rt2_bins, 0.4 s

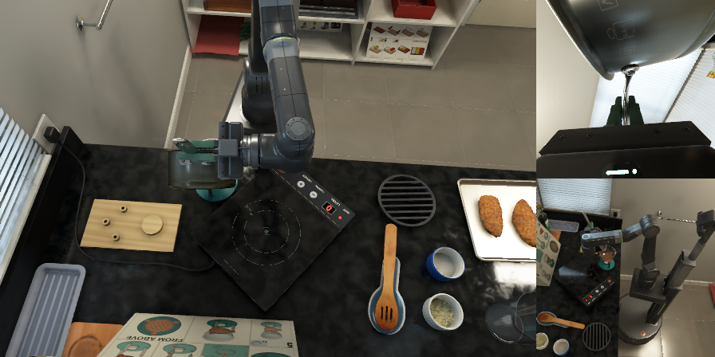R 540 -43 400, 25 -97 -1, 89 24 -38, 11. Base. Camera 868 199 1010, -45 -9 -89, -24 97 3

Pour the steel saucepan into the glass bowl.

0 114 124 131 133 106 127 254 128 128 128
